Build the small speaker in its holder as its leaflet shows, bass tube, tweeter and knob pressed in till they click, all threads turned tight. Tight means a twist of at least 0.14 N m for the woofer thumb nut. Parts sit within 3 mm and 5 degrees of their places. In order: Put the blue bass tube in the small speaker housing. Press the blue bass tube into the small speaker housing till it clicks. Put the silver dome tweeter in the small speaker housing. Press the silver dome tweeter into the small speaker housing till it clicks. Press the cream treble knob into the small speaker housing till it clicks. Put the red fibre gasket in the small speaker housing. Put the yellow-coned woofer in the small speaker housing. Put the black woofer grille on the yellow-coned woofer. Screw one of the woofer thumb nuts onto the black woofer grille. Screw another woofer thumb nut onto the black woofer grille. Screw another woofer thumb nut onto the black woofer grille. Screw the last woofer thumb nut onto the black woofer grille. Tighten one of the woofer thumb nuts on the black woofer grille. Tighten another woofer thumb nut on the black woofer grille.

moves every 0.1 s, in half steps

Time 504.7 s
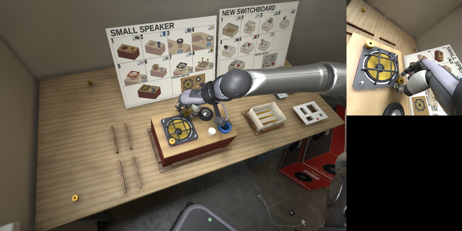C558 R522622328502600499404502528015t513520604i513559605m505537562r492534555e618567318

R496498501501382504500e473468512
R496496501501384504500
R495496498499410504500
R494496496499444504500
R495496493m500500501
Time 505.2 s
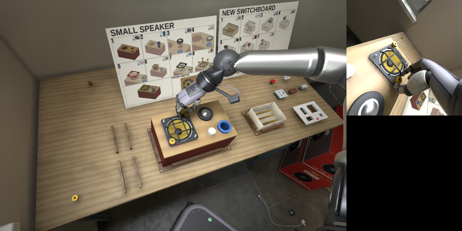C558 R521622329500600500408500460015t513520604i513559605m505536562r492534555e611559321

hold
hold
hold
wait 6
R505500496
R509500495
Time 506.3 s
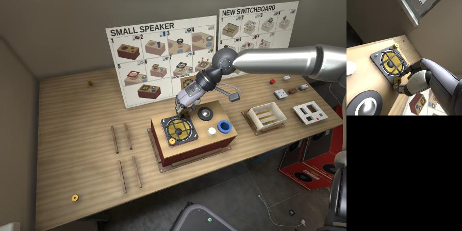C558 R521621328500600500410500456016t513519605i513559605m505536562r492534555e610559321

R509500495
hold
hold
hold
R501500496
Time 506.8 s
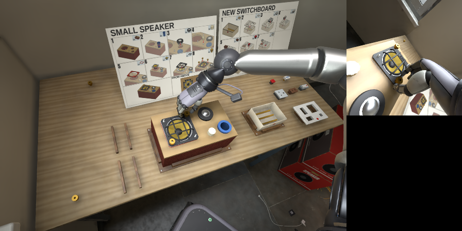C558 R523621328500600500410500457016t513519604i513559605m505536562r492534555e611560321

hold
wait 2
Rt500502500i500499500
Rt500505500i500496500
Rt500505500
Rt500505500i500496500
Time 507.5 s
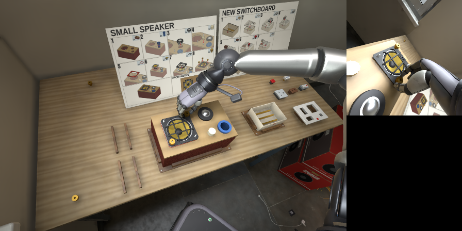C558 R523622328500600500410500457011t513523605i513556605m505536563r492534555e611560321

Rt500504500i500495500
Rt500505500i500496500
Rt500499500i501495500
Rt500503499i501495500
Rt502519493i503484494m500500498r500500499
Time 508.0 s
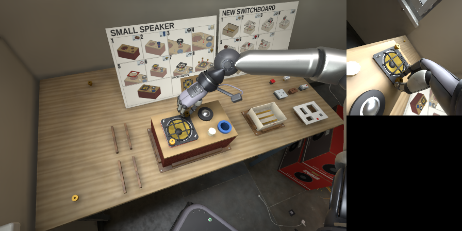C558 R523621328500600500410500456007t513524605i513551606m505536563r492534555e611560321

Rt504534484i506472484m500500497r500500497
Rt506541477i508465476
Rt506539477m500500497
Rt506539477r500500498
Rm500500497r500500498
Rr500500498
hold
Rm500500497r500500498
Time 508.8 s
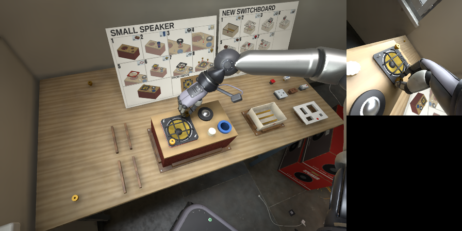C558 R523621328500600500410500456004t513527604i513549605m505537557r492534550e611560321

R499498498500502500500
R498498501500510500500
R498498501500518500500m500501498r500501499
R498498501501524497500
R498498501502522499500
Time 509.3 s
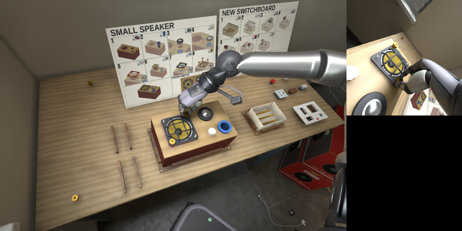C558 R523621328500600500406500465004t511527604i513549605m505538553r492535548e613561320

R498500501500516500500r500501499
hold
hold
hold
hold
R497498503502508499500
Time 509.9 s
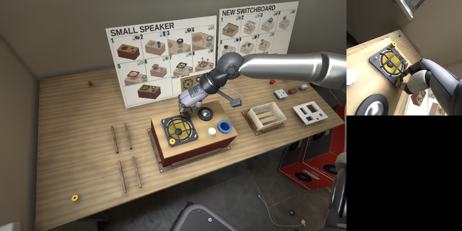C558 R523621328500600499405500470004t510527604i514549605m505538553r492535547e614562320

R498498505502516499500
R498498505502522499500t510539477r500501499
R498498505500522500500
R497498503500516500500
hold
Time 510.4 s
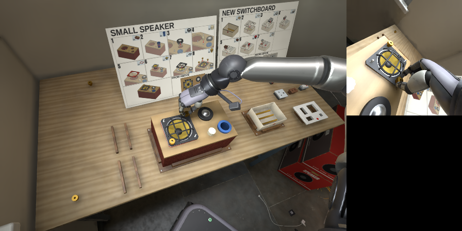C558 R523621328500600500402500482004t510527604i514549605m505538553r492536546e616565319

hold
hold
hold
R499500503500510500500
R499500503500518500500
R499500503500522500500t512539477i507467478
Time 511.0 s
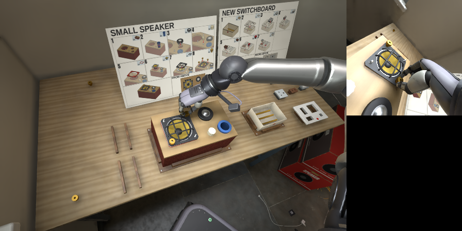C558 R523621328500600499401500487004t509527604i514549605m505538553r492536546e617566319

R499498503502522499500
R497498503502518499500
hold
Rt515539477i507467478
R499498503500502500500
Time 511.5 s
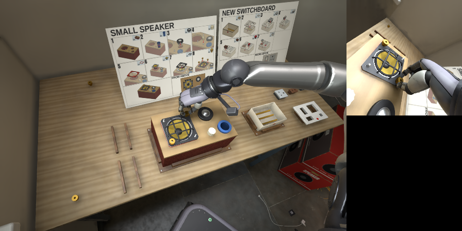C558 R523621328500600500400500497004t508527604i514549605m505538553r492536546e618568318

hold
hold
R499500509t500531480i507468478
Rt495511493i506474482
Rt493504498i505477483
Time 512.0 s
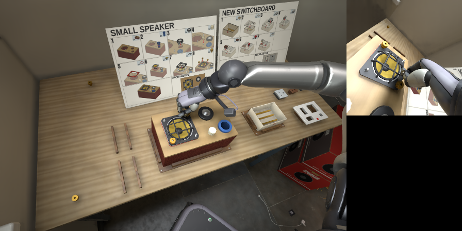C558 R521621327500600499400500497000t524556591i515538601m505538553r492536546e617567318

Rt493503499i505478484
hold
R503500503500500500500t493504499i506476483
hold
Rt493503499i505477482
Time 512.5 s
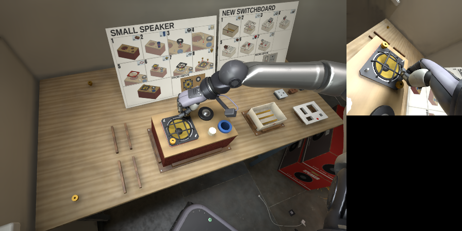C558 R521621327499600499400499497000t524556592i515539601m505538553r492536546e617567319

hold
Rt494503499i504478482
R502498499500500500500t494501500i503480483m500500499
Rt493495505i501486489m500501498r499501498
R504498499t493489509i499493494
Rt491482511i496501498m500501498
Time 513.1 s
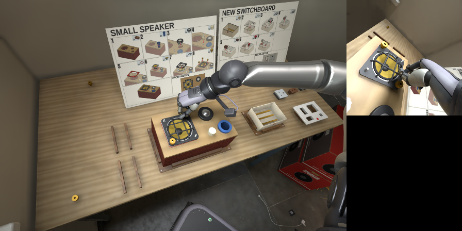C558 R521621327499600499400499498000t530551595i518536598m505539551r491537545e617566319

Rt489478512i493511502m500501498r500501499
Rt487480510i492513503m500499501r500500501
Rm500498504r500499503
Rt495491503m500498505r500499504
R499500498t495495501m500499504r500499504
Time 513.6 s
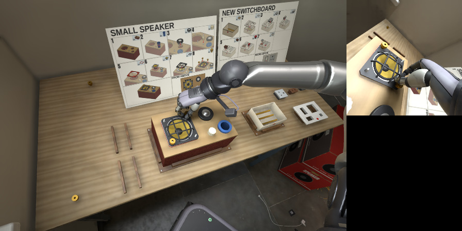C558 R521621327499600499400499498000t520534606i513550602m505537554r491536548e617567319

Rt495497500m500500503
Rr500499502
Rt496500499
Rt496500499m500500501
hold
Rt496497500i496503500m500500502r500500501
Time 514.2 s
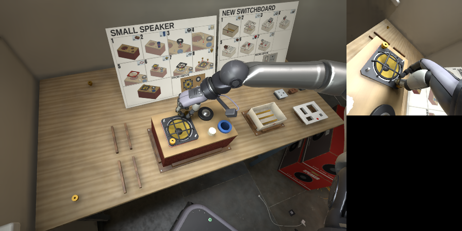C558 R521621327499600499400499498000t517531605i513550602m505537557r491535551e617567319

Rt496492500i496508500m500500504r501499503
Rt496489500i496511500m500500505r501499504
Rt496490500i496509500r500499504
Rt495491500r500500502
Ri498500500
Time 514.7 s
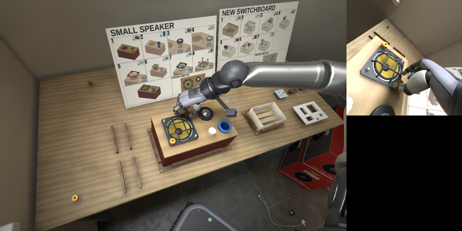C558 R521621327499600499400499497017t514520605i512562603m506537562r492533555e617567319

Rt498499500i498499501
Rt500501500i499498501
Rt501502500i499498501
R499498498
Ri500498501
Ri500499500
R501498502
R504500505
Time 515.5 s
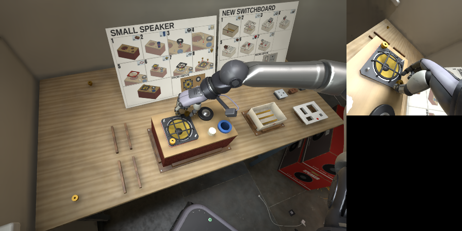C558 R521621327499600499400499497017t513519605i512560604m506537562r492534555e617567319

R507500508502500499500
R507500508
R507500506
R506500504501500497500
R505500502
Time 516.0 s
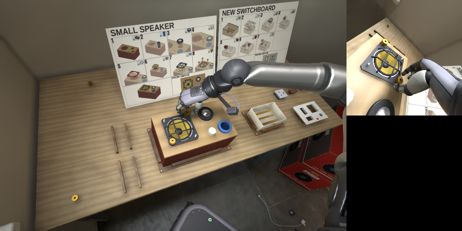C558 R523622329500600499400500497016t513519605i512560604m506537562r492534555e619569318

hold
hold
hold
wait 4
R497500497
R494500496
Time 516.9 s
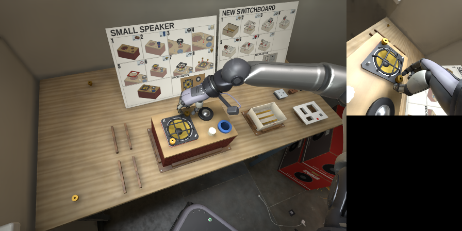C558 R523622329500600500400500497016t513519605i512560604m506537562r492534555e619569318

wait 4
R499498496
hold
hold
hold
Rt500505499i500499500
Rt500506499
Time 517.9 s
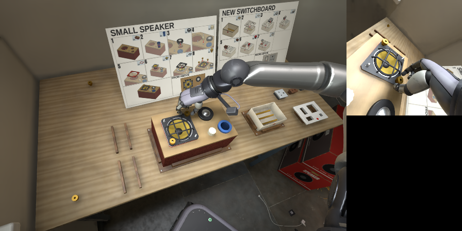C558 R523622328500600500400500497014t513522604i512560604m506537562r492534555e618568318

Rt500505500
Rt500503500i500499500
Rt500498500
Ri500498500
Rt500505499
Rt502520494i502485495m500500499r500500498
Rt504534484i505471486m500500497
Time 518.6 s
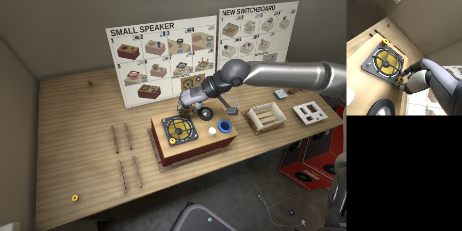C558 R523622328501600500400501497005t513527604i513552603m506537561r492534554e618568318

Rt506541474i506466478r500500497
Ri506468480m500500497
Rt506539475i505468480m500500497r500500498
Ri505468481r500500498
Rt508539474m500500497r500500498
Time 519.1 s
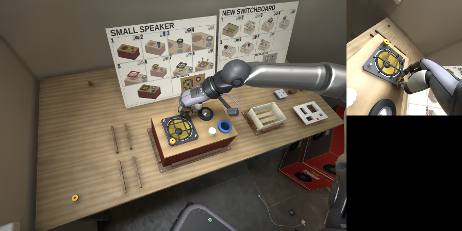C558 R523622328501600500400501497002t512529603i515550603m506537557r492534551e618568318

Rr500500498
hold
Rm500500498r500501498
R497500499500500500500
hold
Rm500501499r500501499
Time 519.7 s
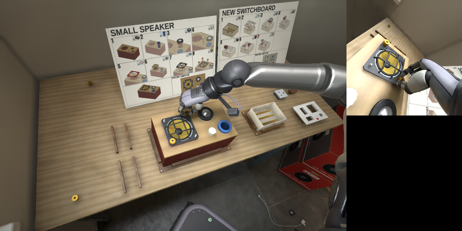C558 R523622328501600499400501497002t511529603i514551603m506537553r492535548e618569318

R496500501
R497500499
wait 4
Rt505522490i502482492
Rt501500500i500499500
Rt500499500i501501500
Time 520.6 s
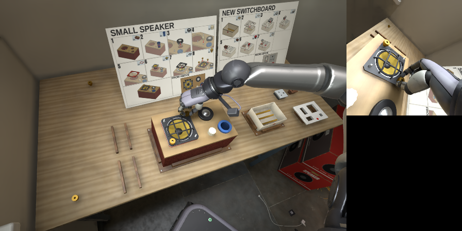C558 R523622328501600499400501497005t511527604i513552603m506538553r492536548e619569318

Rt500499500i501502500
hold
hold
R498498501
R496498508503500501500t502498501i498503502m499499510r500498508
R495498510t502505499i499500501m499499509
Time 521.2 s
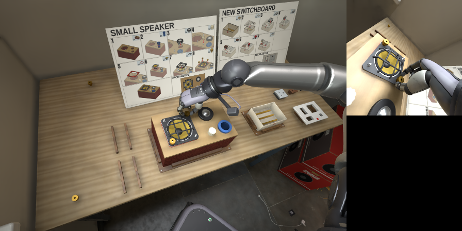C558 R523622328500600500400500497009t512525604i513556605m505536558r492534552e618569318

Rt502512497i500493499m500500504r500499503
Rt501497500i500500501m500500502r500500502
Rt500495501m500500502
Rt499494501i499503501m500500502
Rt499497500
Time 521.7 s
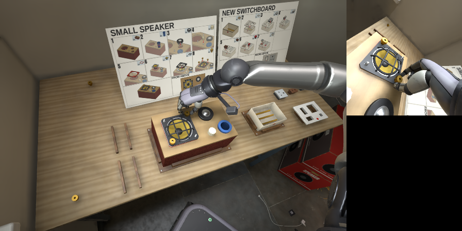C558 R523622329500600501400500497013t513521605i513556606m505536562r492534555e618568318

Rt499500500
R501498496t500501500
hold
hold
hold
R499500496
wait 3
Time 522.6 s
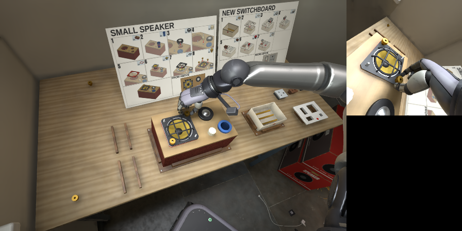C558 R523622329500600500400500497012t512522605i512557606m505537562r492534555e618569318

Rt500505500i501494500
Rt500506500i501493500
R497498499t500506500i501493500
Rt501509497i501491497
Rt503527488i505474487m500500498r500500498
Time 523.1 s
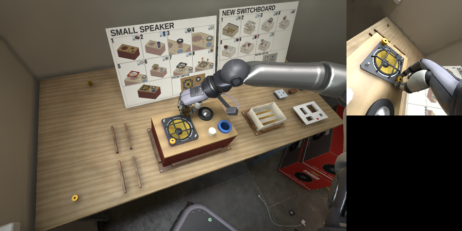C558 R523622329500600500400500497005t513526605i513550605m505537562r492534555e618568318

Rt506540476i509463474m500500497
Rt507543472i510462471r500500497
Rt507544471i510461470m500500497
Rr500500498
Rm500500497r500500498
Rt506542472i510460470r500500498
hold
Rm500500498r500500498
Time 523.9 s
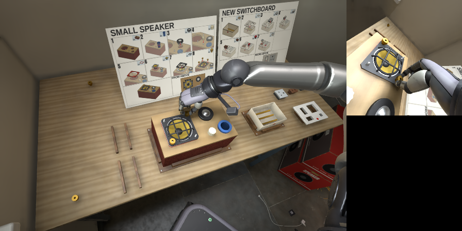C558 R523622329500600500400500497004t513528604i513550605m505537556r492534550e618568318

R497498497500504500500
R497498497500512500500t506541473i510460471m500500498r500501498
R497498497500518500500
R497498497500522500500
R497498499500520500500t506541474m500501498r500501499
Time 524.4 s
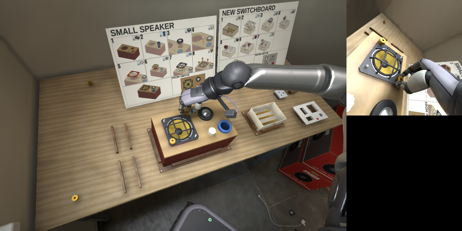C558 R523622329500600500400500507004t512528604i513550605m506537554r492535548e619570318

hold
Rt508540474i510461472
hold
Rt508539475i509462473r499501500
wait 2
R497498499500504500500
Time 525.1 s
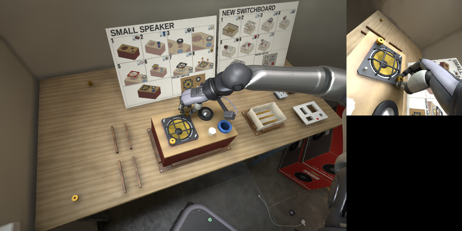C558 R523622329500600500401500511004t511528604i513550605m506538552r491536547e619571318

R497498499500508500500
R497498499500510500500t509540475i509461473
R497498499502512499500
hold
hold
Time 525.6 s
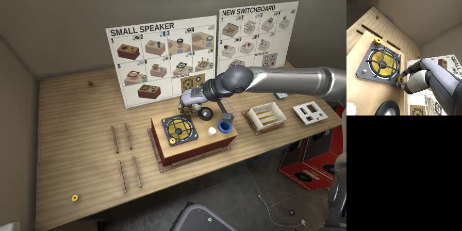C558 R523622329500600500402500518004t510528604i514550605m506538552r491536547e619571317

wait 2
Ri509462474
hold
R497498499500502500500
R497498499500508500500
R497498499500512500500
R497498499500514500500t511539475
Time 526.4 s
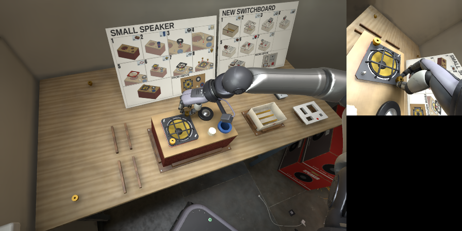C558 R523622329500600500402500521004t509528604i513550605m506538552r491536547e620571317

R498498501500512500500
hold
hold
hold
hold
R497498499500506500500t513540475
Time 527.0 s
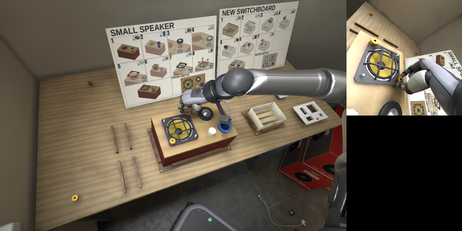C558 R523622329500600500403500526004t509528604i514550605m506538552r491536547e620572317

R497498499500510500500
R497498499500514500500
R497498499500514500500
R497498499502512499500t513539475i509463475
hold
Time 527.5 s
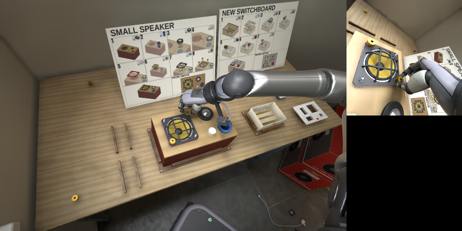C558 R523622329500600500406500533004t509528604i514550605m506538552r491536547e620571317

hold
hold
hold
hold
R494498489t505538476i509464474
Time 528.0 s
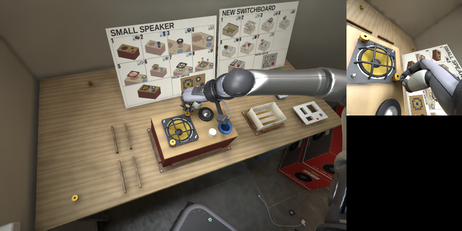C558 R523622331500600501406499535000t511541599i515539602m506538552r491536547e619571318

Rt507526483i507472479
hold
Rt509525483i507471477
Rt509520486i506476480m500500501
Rt507506497i502491494m500500503r501499502
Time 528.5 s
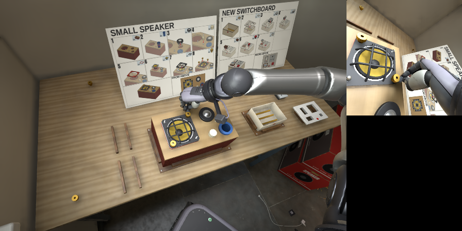C558 R522622331500600501406499535000t508548596i516533599m506538552r491536547e619570318

Rt505485506i498513504m500497506r501498506
Rt503474509i497525506m500498508r500499506
Rt502476507i498527505m500500504r500499505
Rt502477507i498526505m500500502r500499503
Rt504489501i499509501m500500503r500499502
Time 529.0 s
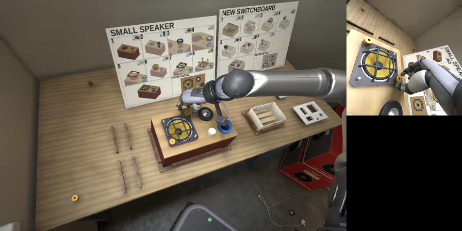C558 R523622329500600501406499535013t509523605i514560605m506537559r492534554e619571317

Rt503496500i500499500
Rt502499500i500496500
Rt501501500
Ri499498500
hold
hold
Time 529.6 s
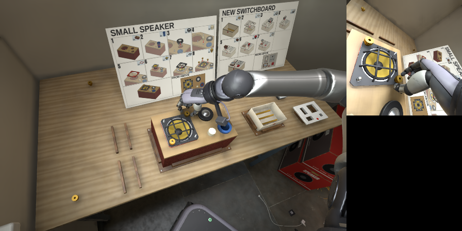C558 R523622329500600501406500535014t512520605i513558605m506536562r492534555e619571317

R499474496t501497500i500503500
R493450492
R469434473500498500500
R443436455500494500500e442396521
R415452437499492498500e411368524
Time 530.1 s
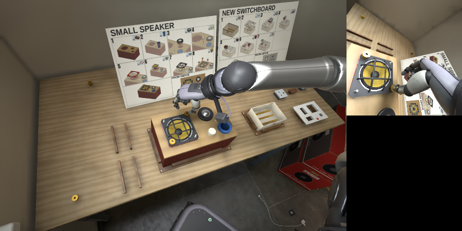C558 R518612325500600501406500533019t513517605i513561605m506536562r492534555e616563319

R398472425499492498500e380366516
R388488415498490501500e362380506
R387496412498490501500e354404496
R386500410499490503500e355430487
R387500412499490503500e356450480
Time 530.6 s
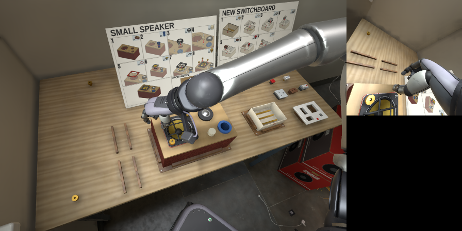C558 R496610309501600501404501528019t513517605i513561605m506536562r492534555e589540320

R387500412499490503500e363466474
R387500412499490503500e366478466
R387500412500492500500e372488459
R387498412500492500500e377498454
R387498413501492502500
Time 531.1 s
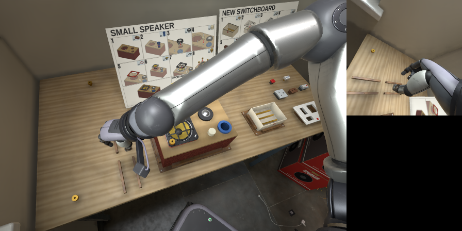C558 R473610291501600501402501521019t513517605i513561605m506536562r492534555e561535313

R387498413499490503500
R387500413499490503500
R389504413501490502500
R393518416501492502500e401542432
R398536420501492502500e408556434
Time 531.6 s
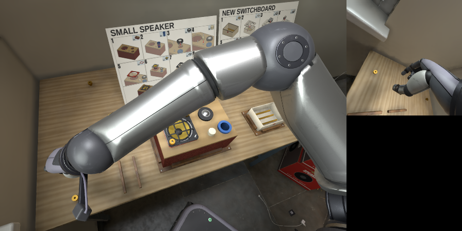C558 R450612274501600500401501515019t513517605i513561605m506536562r492534555e539538300

R417568437501492502500e420570444
R440596454501490502500
R467616474501490502500
R486622490501492502500
R497608499501494502500
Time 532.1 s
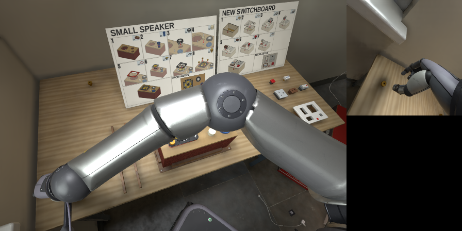C558 R440632266500600500400500509019t513517605i513561605m506536562r492534555e526553290

R500586500e485556493
R502554499
hold
hold
hold
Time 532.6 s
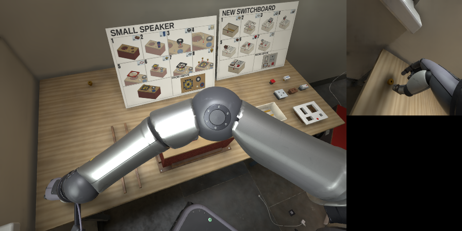C558 R440641266500600500400500508019t513517605i513561605m506536562r492534555e524560289

hold
hold
hold
R502498499
R503498501
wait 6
R497516499
R495534498
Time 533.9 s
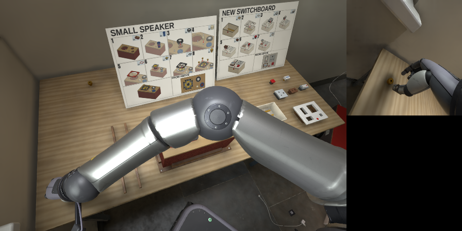C558 R440642266500600501400500508019t513517605i513561605m506536562r492534555e524561290

R495548498
R494552496498500501500
R497546497
R499536498
R501520497
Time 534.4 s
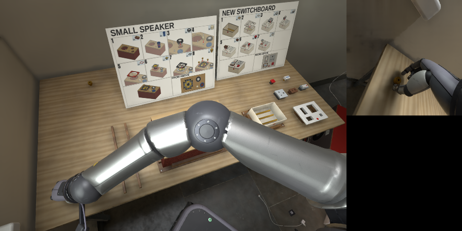C558 R439651266500600500400500508019t513517605i513561605m506536562r492534555e522568287

hold
R502502499
hold
hold
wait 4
Rt500507500i500492500
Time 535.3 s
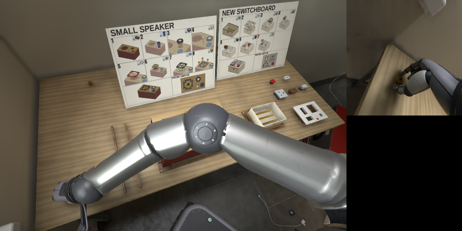C558 R439653266500600500400500508019t513518605i513561605m506536562r492534555e522568287

Ri500490500
Rt500507500i500495500
Rt500502500
Rt500506499i501495499m500500499
Rt500510497i501490497m500500497r500500498
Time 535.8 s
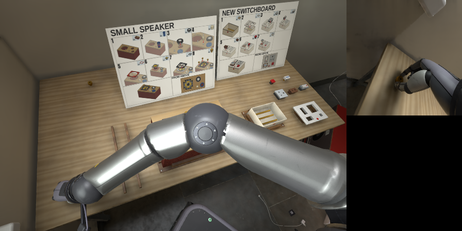C558 R439653266500600500400500508007t513525605i513553605m506536562r492534555e522568287

Rt501512496i502488496
Rm500500497r500500497
Rm500500497
Ri501490497r500500498
Rm500500497r500500498
